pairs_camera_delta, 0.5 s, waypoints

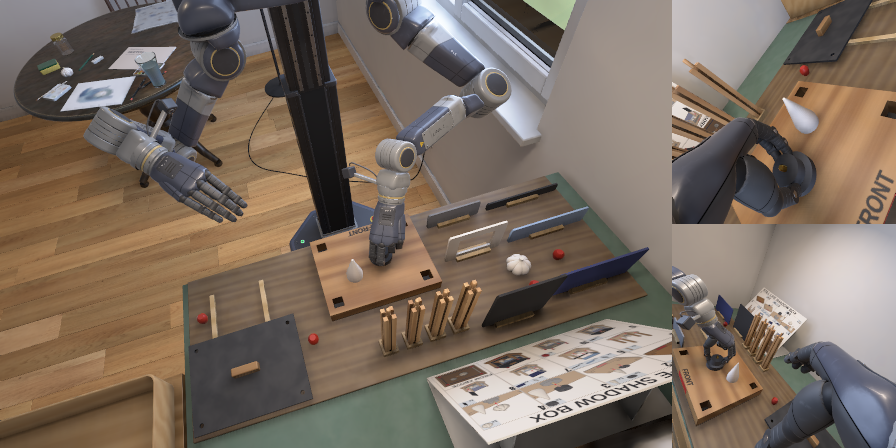R -223 -48 754, 51 52 68, 68 24 -69, 96, tips 15 -12 123, 21 106 124, 4 106 125, -13 107 122, -28 104 102. L 110 62 911, 12 58 80, 25 -80 54, 34, tips 15 -23 124, 24 -71 125, 6 -71 125, -10 -43 56, -22 -42 51. Base. Camera 1708, -12 -58 -80

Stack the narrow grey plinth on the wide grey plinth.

R: position x=+0 y=+0 z=+0 rotation rx=+0.0 ry=+0.0 rz=+0.0 | L: position x=+3 y=-21 z=-31 rotation rx=+0.1 ry=+0.4 rz=+0.4 grip=+26 thumb thumb_x=+0 thumb_y=+15 thumb_z=+0 index index_x=+0 index_y=-15 index_z=+0 middle middle_x=+0 middle_y=-15 middle_z=+0 ring ring_x=+0 ring_y=+2 ring_z=+4 little little_x=+1 little_y=+3 little_z=+4 | base forward=+0 left=+0 turn_left=+0.0
